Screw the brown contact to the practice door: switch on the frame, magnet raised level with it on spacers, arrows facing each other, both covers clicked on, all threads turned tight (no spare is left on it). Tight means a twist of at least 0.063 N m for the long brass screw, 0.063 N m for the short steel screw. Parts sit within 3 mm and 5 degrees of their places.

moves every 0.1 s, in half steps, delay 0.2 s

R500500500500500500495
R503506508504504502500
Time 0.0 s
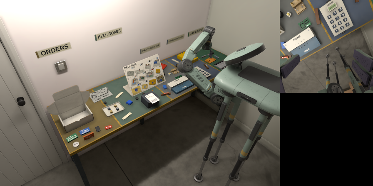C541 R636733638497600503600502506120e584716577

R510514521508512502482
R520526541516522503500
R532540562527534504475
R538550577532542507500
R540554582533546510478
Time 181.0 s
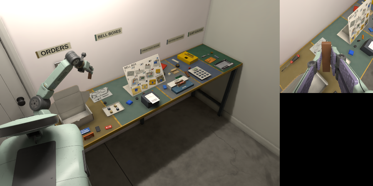C541 R416706555517578560597499474022e347718484

B496482477
B498489486
B500495494
B501496495
B502491489
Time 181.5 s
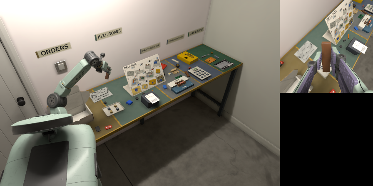C541 R439706553522578559594499467022e365718488

B504483479
B505475471
B506470464
R500500500 B507466459
B507463455
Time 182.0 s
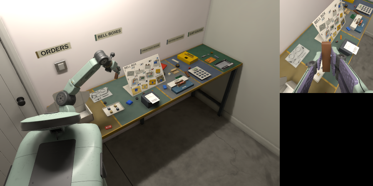C541 R465706553527578557591498459022e385718494

B507461453
B508459451
B508461452
B507463454
B506467459
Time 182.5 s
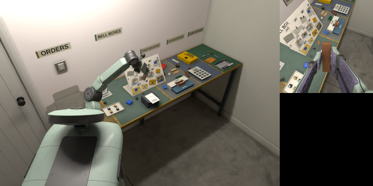C541 R518706546536578551582498443022e429718502

B506471465
B505476471
B504482478
B502489486
B501495495
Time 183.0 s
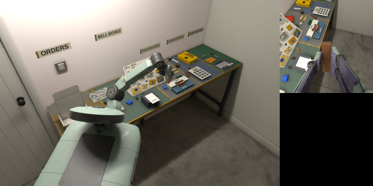C541 R555706535542578546575499434022e461718503

B504497500
B509494502
B515489502
B521484502
B527480502
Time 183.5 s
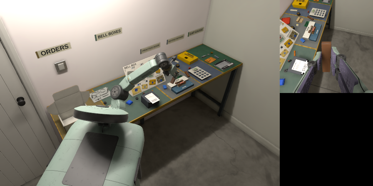C541 R559706537543578546574498433022e466718505

B532475503
B536472504
B540469504
B545466505
B548464505
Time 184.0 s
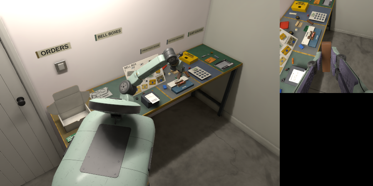C541 R574705553543578546575498434022e481718521

B551462505
B555459506
B557457506
B557457506
B556458506
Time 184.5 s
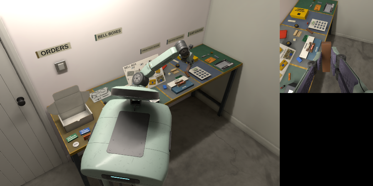C541 R597706580541578547576498436022e505718545

B557457506
B557457506
B555459506
B552461506
B550462505
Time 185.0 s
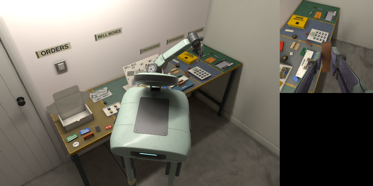C541 R621706609540578548578498437022e529718572

B548464505
B545466505
B539470504
B534474503
B529478503
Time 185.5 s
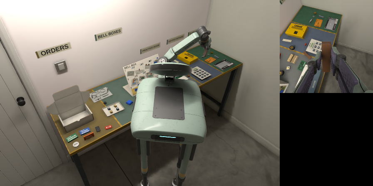C541 R642706635539578549579498439022e549718595

B524482503
B519486502
B513491501
B507495501
hold
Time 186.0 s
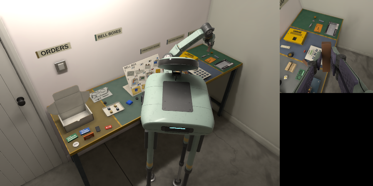C541 R650706646539578549580498439022e559718606

hold
hold
hold
hold
R490516497501502503500
R478536494503502504500
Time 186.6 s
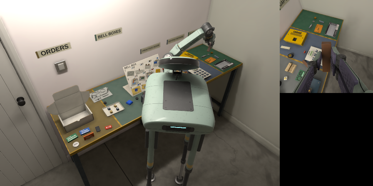C541 R650706646539578549580498439022e559718606

R462562490504504506500
R451582487503506508500
R444592486504508511500
R443596485503508513500e434556516
R443596485497508516500e445554513
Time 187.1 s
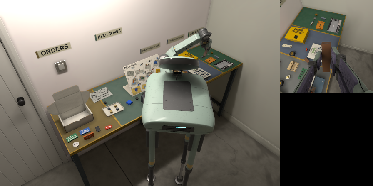C541 R639724643536578551577506436022e543728611

R443598485489508522500e454546508
R441596484481508529500e465532503
R442596482472506533500e471502490
R442598482467506535500e478500491
R440592482465508534500e481500493
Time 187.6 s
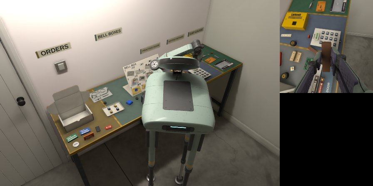C541 R625747639524588541570513430022e530738612

R436592480462510532500e481502493
R432586480462510532500e480496490
R430578479462508528500e478498489
R428570478463508524500e477498489
R447552485473506518500e483492489
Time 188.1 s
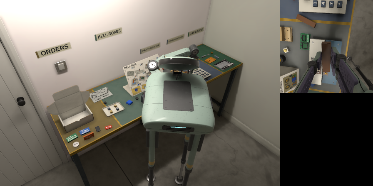C541 R607773633497600508560508421022e524738609

R470536492484502510500e492494494
R488518496
R496506498497502501500
hold
hold
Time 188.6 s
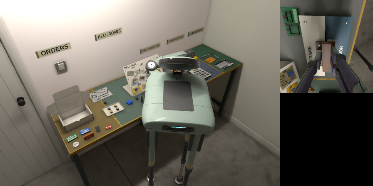C541 R597783630486599490557500418022e521738608

R502500496
R502500492
R502500487
R502502483
R501504485
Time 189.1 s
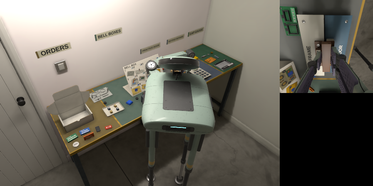C541 R598784629486598490557500418022e521738608

R502502492
R502502496
hold
hold
hold
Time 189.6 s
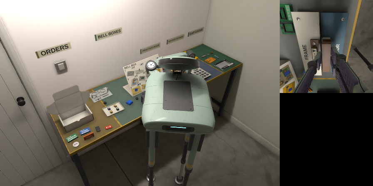C541 R598784627486598490557500418022e521738607

R500502500
R498506499
R498510499
R500510500500498500500
R500510500
R500512500
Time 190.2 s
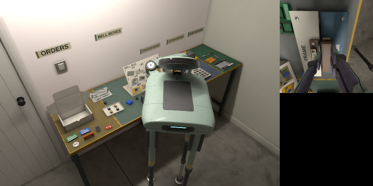C541 R598786626486598490557500418022e521738608

R500512500
R500510500
R502510501
R502514501
R502518501
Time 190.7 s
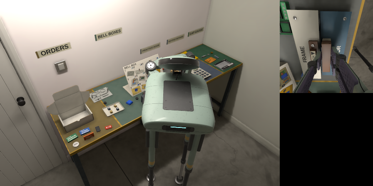C541 R598788626486598490557500418022e520739608

R500524500
R500526500
R502524501
R501502503500500500500
R502502501
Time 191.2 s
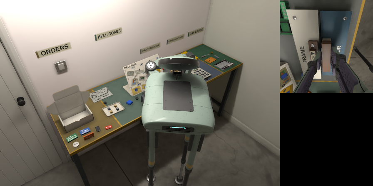C541 R597788626485598490557500418022e520739608

hold
hold
hold
hold
R500500500
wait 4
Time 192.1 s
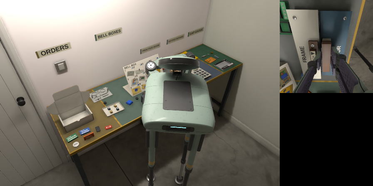C541 R597788626485598490557500418022e520739608

R500500500500500500510
R500500500500500500505
hold
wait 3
R502496501
R502488501
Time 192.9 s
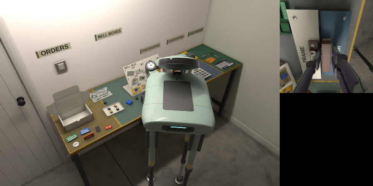C541 R597788626485598490557500418027e520739608

R500478500
R500470500501500498506
R505470509504502497500
R509472522509506495528
R517468546519510489500
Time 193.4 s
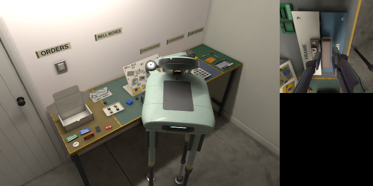C541 R598782627486599492557501418033e521737607

R527464571529514483540
R534472586535518479500
R538484595535520479540
R537496596531518482537
R537506596523518485536
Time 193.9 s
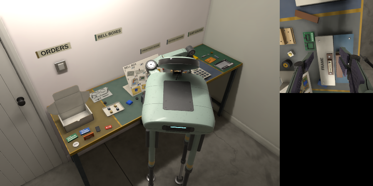C541 R606774649503598520545516412077e521737607

R535522591502518496500
R532540585483518507500
R528558570473516514500
R521566553471514514500
R515558534477512511500
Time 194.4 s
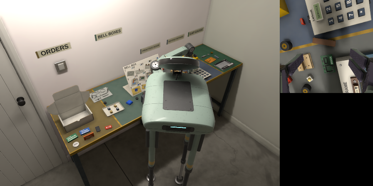C541 R614782669505599513532510406109e536743616

R507544517486508506500
R502522505
hold
R500502500
hold
